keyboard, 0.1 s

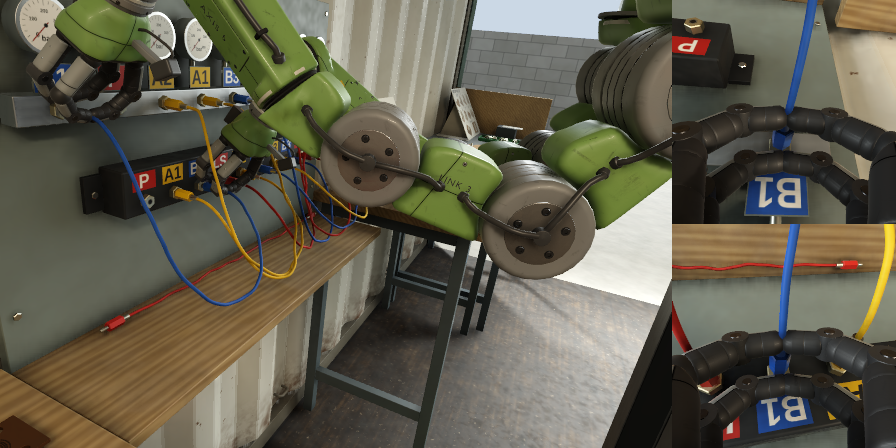R -186 239 740, -54 84 5, -34 -16 -93, 0, tips 18 -7 129, 18 6 130, -18 5 132, -18 -5 132. L -300 99 548, -50 85 19, -36 0 -93, 0, tips 18 8 130, 18 -5 130, -18 -5 131, -18 5 131. Base. Camera 452, 4 36 93, 100 -10 0

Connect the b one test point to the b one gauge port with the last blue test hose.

R> a1 w1 e1 thumb 0 3 -3 index 0 -4 -4 middle 0 -3 -5 ring 0 4 -5 L> a1 w1 e1 thumb 0 -3 -3 index 0 3 -5 middle 0 3 -4 ring 0 -4 -5
